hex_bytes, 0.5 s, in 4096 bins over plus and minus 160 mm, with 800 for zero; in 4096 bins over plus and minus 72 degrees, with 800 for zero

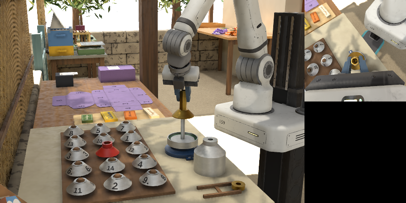R 102 327 1210, 13 87 48, 96 0 -28, 22. Camera 511, 0 27 96, 100 1 0

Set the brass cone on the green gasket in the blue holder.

6787FDAB3800800800E83
